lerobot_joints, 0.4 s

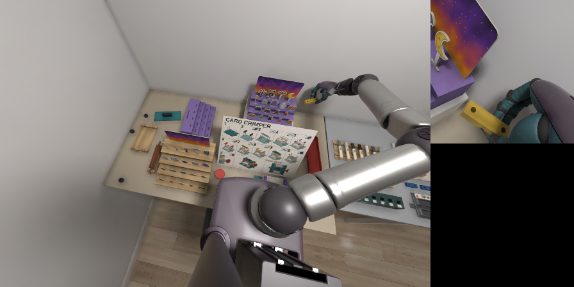R joints 58 71 56 66 -30 40 -46, 663 -241 216, 0 0 -100, 90 44 0, 16, tips 15 31 124, 23 62 125, 6 62 125, -10 42 56, -22 42 51. Torso joints 867. Base. Camera 3 163 881, 42 8 -90, 19 -98 0
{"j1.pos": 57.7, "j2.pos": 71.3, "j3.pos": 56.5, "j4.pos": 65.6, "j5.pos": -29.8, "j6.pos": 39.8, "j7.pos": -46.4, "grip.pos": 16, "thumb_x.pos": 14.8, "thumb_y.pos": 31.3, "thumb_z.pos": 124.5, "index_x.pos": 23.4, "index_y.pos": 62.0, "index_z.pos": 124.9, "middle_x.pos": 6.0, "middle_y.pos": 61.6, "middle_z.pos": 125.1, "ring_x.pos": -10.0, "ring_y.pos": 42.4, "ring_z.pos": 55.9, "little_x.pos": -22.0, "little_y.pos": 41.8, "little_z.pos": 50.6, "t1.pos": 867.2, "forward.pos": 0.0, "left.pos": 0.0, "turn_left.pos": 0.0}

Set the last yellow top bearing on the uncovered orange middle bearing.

{"j1.pos": 66.1, "j2.pos": 56.7, "j3.pos": 61.5, "j4.pos": 77.8, "j5.pos": -25.1, "j6.pos": 43.5, "j7.pos": -42.4, "grip.pos": 1, "thumb_x.pos": 15.3, "thumb_y.pos": 43.3, "thumb_z.pos": 121.3, "index_x.pos": 22.6, "index_y.pos": 56.5, "index_z.pos": 123.2, "middle_x.pos": 5.4, "middle_y.pos": 54.9, "middle_z.pos": 122.3, "ring_x.pos": -10.1, "ring_y.pos": 42.6, "ring_z.pos": 55.8, "little_x.pos": -21.3, "little_y.pos": 41.0, "little_z.pos": 51.0, "t1.pos": 867.2, "forward.pos": -0.2, "left.pos": 0.2, "turn_left.pos": 0.0}
